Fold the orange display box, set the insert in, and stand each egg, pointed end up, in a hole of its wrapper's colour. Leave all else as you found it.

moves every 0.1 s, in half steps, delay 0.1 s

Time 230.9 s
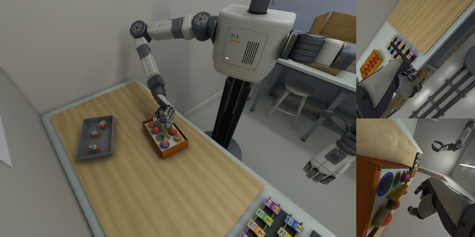C546 R480644378463540416591497459025t515519624i515574625m506544574r490540566l479539560e451586497 L621639322528595515584469545018t515470624i521437626m504437625r487436622l472434609e698571366

R384510471508548492500
R376514469510550491500
R376514469510550491500
R374514469510552491500
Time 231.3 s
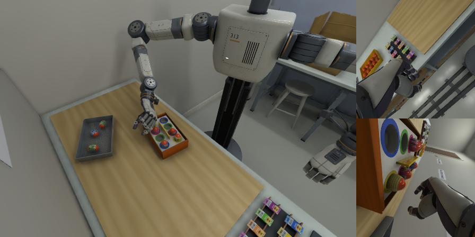C546 R455647373441547435572495431025t515519624i515574625m506544574r490540566l479539560e449584492 L621639322528595515584469545018t515470624i521437626m504437625r487436622l472434609e698571366

R374514469510552491500
R372512467509552489500
R374512467509550489500e492488426
R382512467508548492500e496490422
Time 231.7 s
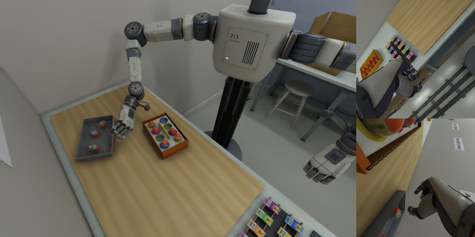C546 R428650367425555463542497410025t515519624i515574625m506544574r490540566l479539560e447583480 L621639322528595515584469545018t515470624i521437626m504437625r487436622l472434609e698571366

R394510470508542494500e500492426
R423508478506532494500e503496440
R453504489502520496500e502498464
R480502495500510498500e501498482
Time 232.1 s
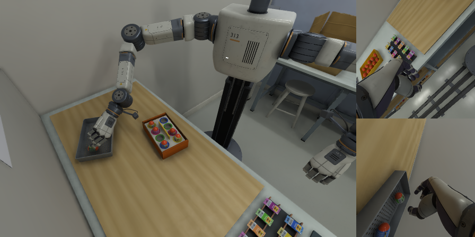C546 R408652363421560486517500401025t515519624i515574625m506544574r490540566l479539560e447581466 L621639322528595515584469545018t515470624i521437626m504437625r487436622l472434609e698570366

hold
hold
hold
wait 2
R498518498494498500500
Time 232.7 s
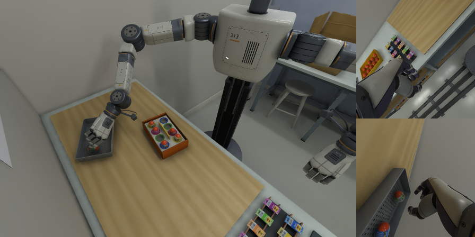C546 R406652363421561488514500401025t515519624i515574625m506544574r490540566l479539560e447581463 L621639322528595515584469545018t515470624i521437626m504437625r487436622l472434609e698571366

R496534498488496499500
R496546498486496497500
R496542498484496497500
R496542498484494497500
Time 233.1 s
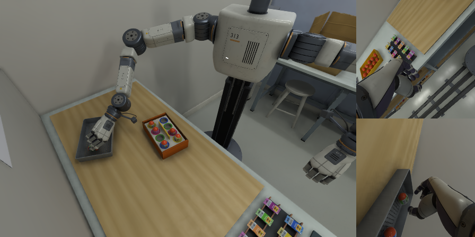C546 R406658362422560483516493402025t515519624i515574625m506544574r490540566l479539560e448587464 L621639322528595515584469545018t515470624i521437626m504437625r487436622l472434609e698571366

R496538498484494499500t500506500i500494500
R498526498t500502500i500498500
Rt501507499i501494499m500500498r500500498l500500498
Rt500504500i500495500m500500501r499500500l500499500
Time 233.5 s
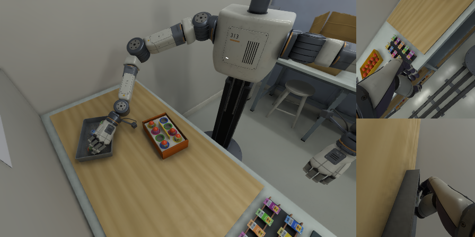C546 R405665361424560475519483403020t515522624i515571625m506544574r490540566l479539560e451597467 L621639322528595515584469545018t515470624i521437626m504437625r487436622l472434609e698571366

Ri500496500m500500501
Rt500499500i500501500m500500501r500500501l500500501
Rt500504499i500496499m500500498r500501499l500501499
Rt501506499i501495499m500500497r500500497l501500497
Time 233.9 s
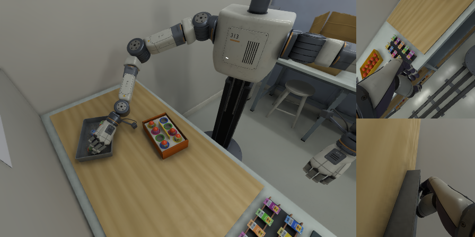C546 R405665361424559474519483403018t515524625i515569625m506543574r490540566l479539560e451598466 L621639322528595515584469545018t515470624i521437626m504437625r487436622l472434609e698571366

Rt501507499i501494499m500500497l501500497
Ri501494499m500500497r500500497l501500497
R500494500t500507499m500500497r500500497
R500464502500500498500i500493499m500500497l500500498
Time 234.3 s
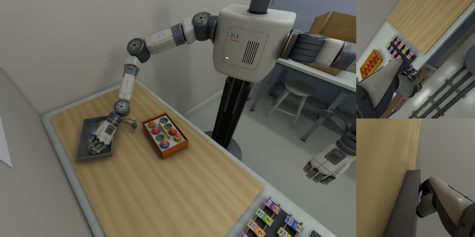C546 R405665361424559474519483403016t515525624i516569625m506544571r490540563l479539556e451598466 L621639322528595515584469545018t515470624i521437626m504437625r487436622l472434609e698571366

R504430502500500496500m500500497r500500497l500500498
R520422503499504486500
R540440506499506474500m500500497r500501498l500501498e485436517
R565460508497508456500e487436515
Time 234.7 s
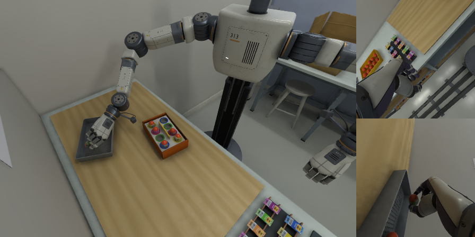C546 R407654362426562475517482403016t515525624i515569625m507544567r490540559l479539554e448589469 L621639322528595515584469545018t515470624i521437626m504437625r487436622l472434609e698571366

R581476511499512444500e491446515
R589486513498512438500m500501499r500501499l500501499e495460514
R589486513498512436500
R591488513498512436500
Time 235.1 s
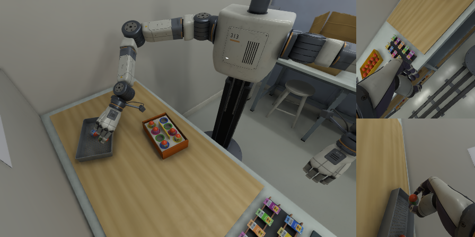C546 R423649364451584478503477403016t515525624i515569625m507544565r490541558l478540553e446578473 L621639322528595515584469545018t515470624i521437626m504437625r487436622l472434609e698571366

R591490515498514436500
R591492515498514434500
R589492515498514434500
R589492513498512436500
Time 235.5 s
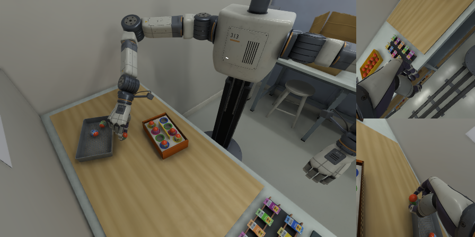C546 R444647367492597479483478404016t515525624i515569625m507545565r490541558l478541552e446574476 L621639322528595515584469545018t515470624i521437626m504437625r487436622l472434609e698571366

R589494515498512436500e500492508
R591494515498512436500e501496510
R587498515498512438500e501502510
R579506513497512444500e500506506
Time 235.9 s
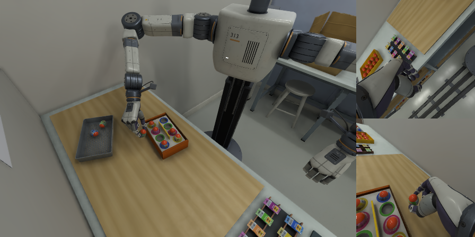C546 R464645370533591477466489407016t515525624i515569625m507545565r490541558l478541552e446572479 L621639322528595515584469545018t515470624i521437626m504437625r487436622l472434609e698570366

R565512510497510456500e500510504
R541526508500506472500
R520536503499502486500
R506542500
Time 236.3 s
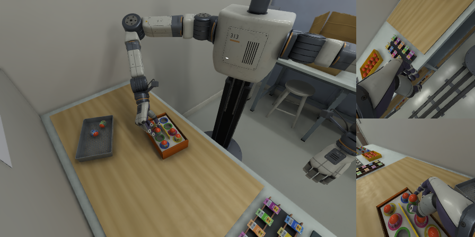C546 R478647372559576472458500409016t515525624i515569625m507545565r490541558l478541552e446574480 L621639322528595515584469545018t515470624i521437626m504437625r487436622l472434609e698571366

R502540500
R500526500
hold
hold
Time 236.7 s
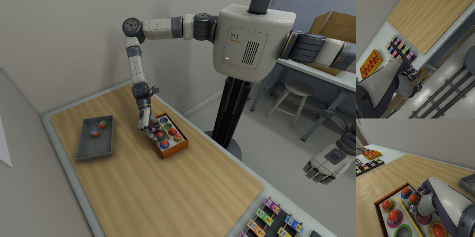C546 R479655372560575472458500409016t515525624i515569625m507545565r490541558l478541552e446578477 L621639322528595515584469545018t515470624i521437626m504437625r487436622l472434609e698571366

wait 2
Rt500505499i501495499r500501500
Rt500502500i500498500
Rt500499500i500501500r500499500
Rt500497500i500503500r500499500
Rt500495500i500505500
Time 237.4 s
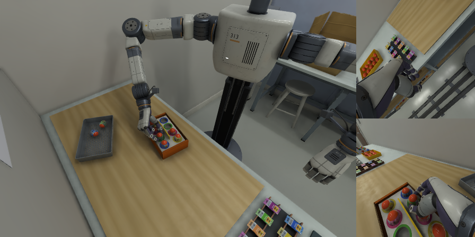C546 R479655372560575472458500409018t515525625i515569626m507545565r490542558l478541552e446578477 L621639322528595515584469545018t515470624i521437626m504437625r487436622l472434609e698571366

Rt500494500i500506500m500499504r500500503l500499503
Rt500496500i500503500m500499507r500499504
Rm500499507
R500496500m500500505l500500502
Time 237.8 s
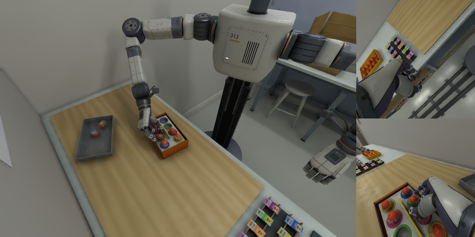C546 R479655372560575472458500409026t515519625i515575626m507544568r490541560l478540554e446578477 L621639322528595515584469545018t515470624i521437626m504437625r487436622l472434609e698571366

R500472500m500500503r500500502e501496516
R494444500502502500500l500500502e501490526
R476432505508510502500r500500502
R452434509514520503500m500500501r500500503l501499503
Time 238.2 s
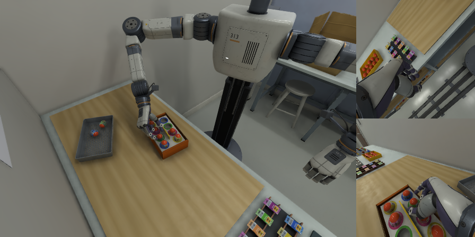C546 R479649372560575472457500410026t515519625i515575626m507543573r490540563l478540556e446577480 L621639322528595515584469545018t515470624i521437626m504437625r487436622l472434609e698571366

R425450516520534505500
R401466522523546509500
R387480529519550511500
R384492533513552515500
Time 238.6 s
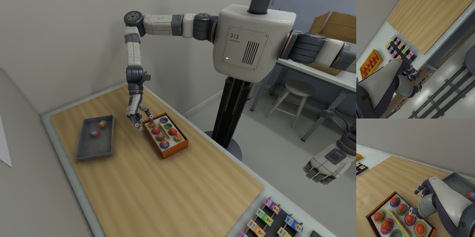C546 R464639375550581470438510422026t515518625i515575626m507543574r490540566l479539559e447572488 L621639322528595515584469545018t515470624i521437626m504437625r487436622l472434609e698571366

R386504539509552516500
R388512543507550518500e505500524
R391524548503548518500e505500520
R397534554499546520500
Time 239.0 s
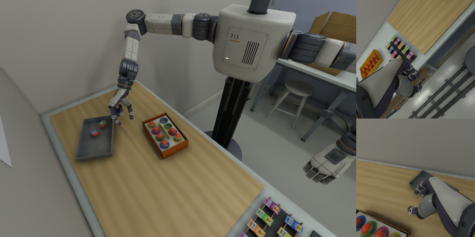C546 R439639383528588461413506451026t515518625i515575626m507543574r490540566l479539559e448572494 L621639322528595515584469545018t515470624i521437626m504437625r487436622l472434609e698571366

R401542558497544520500
R401542558497544520500
R411538551497540518500
R422534545497536518500
